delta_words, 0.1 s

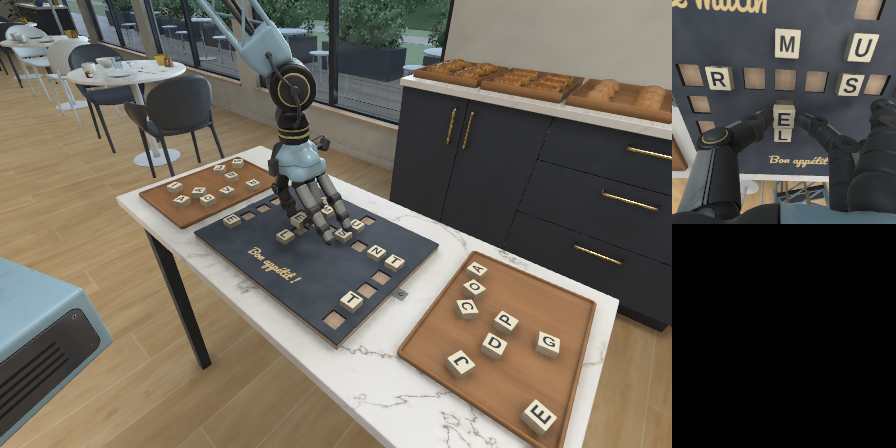R -77 423 627, 1 100 0, 75 0 -67, 27, tips 0 -26 176, 30 115 165, 0 24 178, -30 119 162. Camera 485, 1 58 81, 100 -1 0

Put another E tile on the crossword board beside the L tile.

R down 7 tipaway 0 close 15t500502499i500500500m500497499r500501499
